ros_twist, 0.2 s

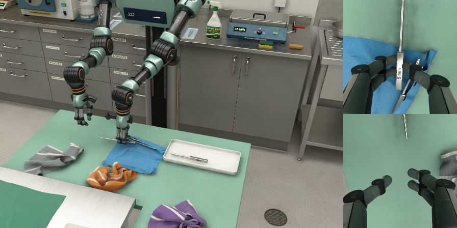R 595 -112 936, 0 12 -99, 100 1 0, 27, tips 0 -23 145, 12 21 147, -12 21 146. L 602 77 878, 0 -4 -100, -99 -10 0, 7, tips 0 12 145, 12 -12 146, -12 -12 146. Base. Camera 1785 699 1884, -79 -27 -55, -32 95 1

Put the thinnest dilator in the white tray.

right_twist: {linear: {x: 0.000, y: 0.000, z: 0.000}, angular: {x: 0.00, y: 0.00, z: 0.00}}
right_gripper: {position: 0.027}
right_thumb: {thumb_x: 0.000, thumb_y: 0.000, thumb_z: 0.000}
right_index: {index_x: 0.000, index_y: 0.000, index_z: 0.000}
right_middle: {middle_x: 0.000, middle_y: 0.000, middle_z: 0.000}
left_twist: {linear: {x: 0.001, y: 0.031, z: 0.089}, angular: {x: 0.00, y: 0.00, z: -0.02}}
left_gripper: {position: 0.000}
left_thumb: {thumb_x: 0.000, thumb_y: 0.000, thumb_z: 0.000}
left_index: {index_x: 0.000, index_y: 0.000, index_z: 0.000}
left_middle: {middle_x: 0.000, middle_y: 0.000, middle_z: 0.000}
cmd_vel: {linear: {x: 0.000, y: 0.000}, angular: {z: 0.00}}
